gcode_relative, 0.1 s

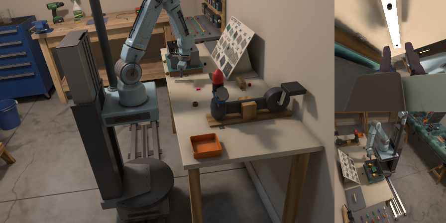R 353 195 873, -16 6 -98, -34 -94 0, 29. Base. Camera 214 -1300 1539, 1 85 -52, 99 -8 -11

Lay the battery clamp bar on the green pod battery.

G91 G1 X-0.2 Y0.2 Z-0.8
